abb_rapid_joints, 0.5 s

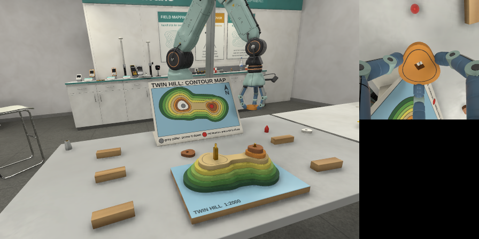R joints -35 27 122 -3 28 88, 336 240 938, 0 1 -100, 65 -76 -1, 50, tips 0 -33 146, 29 16 146, -29 17 146. Torso joints 322. Base. Camera 1024 -304 1128, -92 25 -28, 28 96 -5
MoveAbsJ [-34.9,26.7,121.9,-3.5,28.0,87.6], vmax, fine, tool0;
g_MoveTo 50.3;
Set_thumb [0.0,-33.0,146.1];
Set_index [28.9,16.1,146.3];
Set_middle [-29.2,16.5,146.0];
Set_torso [322.0];
Set_base [0.0,0.0,0.0];

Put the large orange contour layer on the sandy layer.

MoveAbsJ [-16.2,26.5,116.3,-1.6,33.3,71.2], vmax, fine, tool0;
g_MoveTo 35.7;
Set_thumb [0.0,-17.9,141.0];
Set_index [9.7,5.2,138.2];
Set_middle [-10.3,5.5,138.0];
Set_base [0.0,-0.2,0.0];
